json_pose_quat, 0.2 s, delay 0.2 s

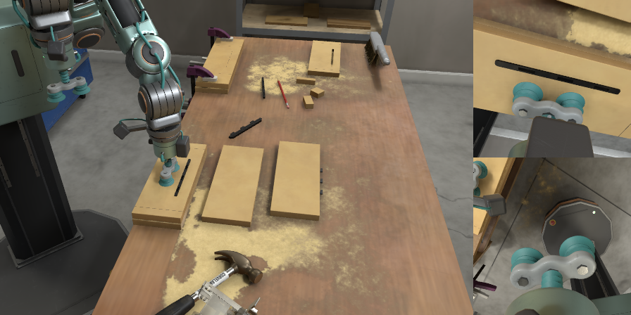R 450 84 235, 0 0 -100, 0 -100 0, 40. L 541 226 32, 0 0 -100, 71 -71 0, 0. Camera 1227 -99 642, -64 47 -60, 59 80 0
{"right": {"position": [0.450, 0.084, 0.235], "rotation": [0.000, -1.000, 0.000, 0.000], "gripper": 0.040}, "left": {"position": [0.541, 0.226, 0.032], "rotation": [0.001, -0.923, -0.384, 0.001], "gripper": 0.000}}

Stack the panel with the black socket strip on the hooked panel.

{"right": {"position": [0.450, 0.085, 0.235]}, "left": {"position": [0.546, 0.235, 0.050], "rotation": [0.002, -0.923, -0.384, 0.004]}}
